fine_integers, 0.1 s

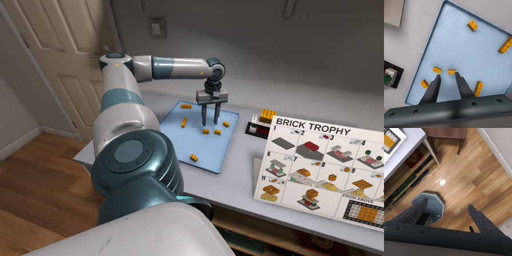R 440 -279 247, 0 0 -100, 0 -100 0, 128. L 403 632 75, 0 0 -100, -98 20 0, 46. Base. Head 68 41. Camera 85 79 591, 28 70 -66, 93 -38 0
44021,-27890,24668,31415,-3,-31,12800,40256,63212,7486,-19854,24304,-46,4573,0,0,0,11823,7175

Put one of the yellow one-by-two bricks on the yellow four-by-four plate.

44054,-27920,24642,31420,-3,-19,12800,38690,63754,5353,-17895,25799,-54,4573,-13,5,-1,11815,7174
